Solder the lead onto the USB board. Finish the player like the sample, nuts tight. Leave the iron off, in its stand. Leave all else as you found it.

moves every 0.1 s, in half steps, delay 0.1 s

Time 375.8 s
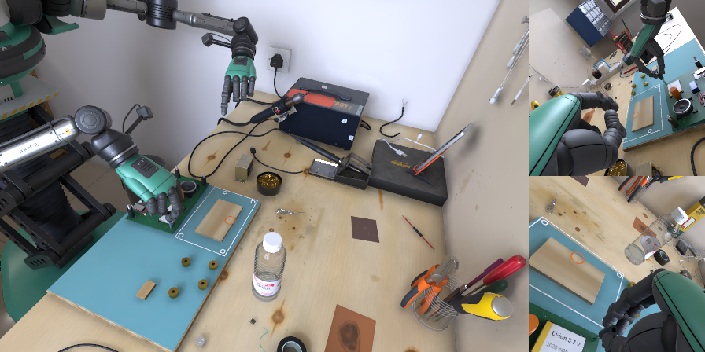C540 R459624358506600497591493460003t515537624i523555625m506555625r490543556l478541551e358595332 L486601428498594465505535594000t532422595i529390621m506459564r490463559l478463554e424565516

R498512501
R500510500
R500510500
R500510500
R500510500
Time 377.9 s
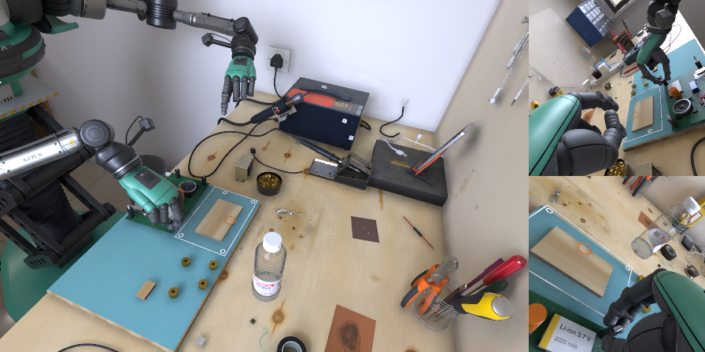C540 R459630358506600497591493460009t514534625i523559626m506558625r490542556l478541551e357596332 L486601428498594465505535594000t532422595i529390621m506459564r490463559l478463554e424565516

Ri501503500l501498505
Rr500499507
R498496501
R498482501r500499504l500500502
R500464500t500498500i500502500m500502500r500500502l500500502
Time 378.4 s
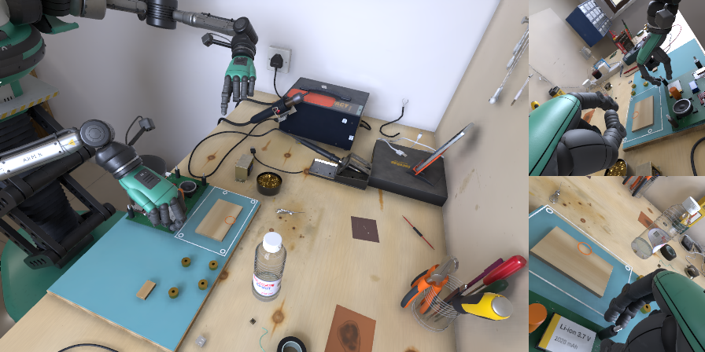C540 R459630359506600497591493460017t515531624i524563626m506563625r490540564l479539556e357596332 L486601428498594465505535594000t532422595i529390621m506459564r490463559l478463554e424565516

R507444494t500492500i500508500m500508500
R511436487t501489500i500511500m500511500r500500501l500500502
R517448479
R518470476t500495500
R512488482
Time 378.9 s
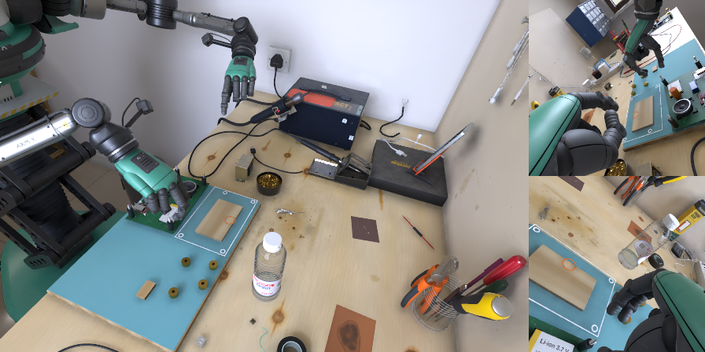C540 R461618356506600497591493460037t515521625i524573626m506573625r490540566l478539559e360592331 L486601428498594465505535594000t532422595i529390621m506459564r490463559l478463554e424565516

R504496493
hold
Rl501500500
hold
Rt500497501i499505501m500496498
Rt500487502i497515502m499483488
R500498500t500477500i495525500m499471468
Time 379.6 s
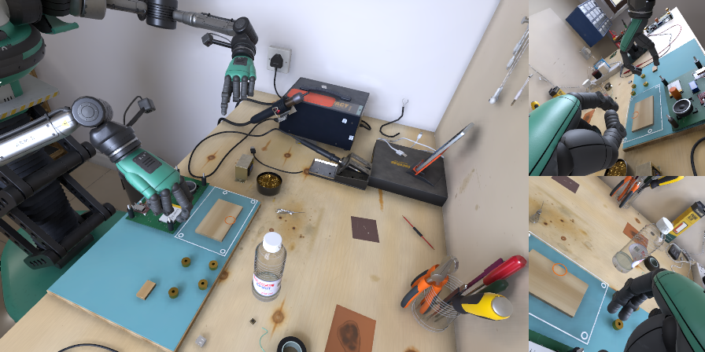C540 R463617354506600497591493460042t515517625i523577626m506572624r490540566l479539559e361591331 L486601428498594465505535594000t532422595i529390621m506459564r490463559l478463554e424565516

Rt501474498i493525497m500476459
Rt500481497i494515496m501488465
Rm501498485
Rt500497499i499502499m501499494
Rm500500497
